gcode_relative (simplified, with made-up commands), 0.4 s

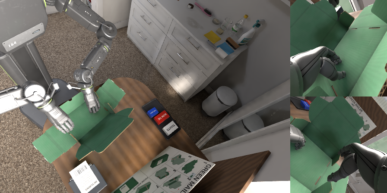R 486 -161 123, 1 0 -100, 100 -5 1, 70, tips 12 -2 105, 18 80 106, 3 81 106, -11 81 102, -24 81 89. L 489 -14 15, 1 -1 -100, -88 47 -1, 27, tips 12 -18 104, 18 -57 105, 3 -59 105, -10 -61 103, -23 -62 91. Base. Camera 797 -266 888, -11 51 -86, 82 54 22

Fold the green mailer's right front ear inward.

T1 G91 G1 X-1.7 Y-14.1 Z-1.9 A0.4 B0.3 C1.0 S70.3
T2 G91 G1 X0.4 Y-0.1 Z14.1 A0.0 B0.0 C0.0 S30.2
T2 M100 (thumb) -0.3 10.4 2.8
T2 M100 (index) 0.0 -6.5 1.3
T2 M100 (middle) 0.0 -3.4 1.8
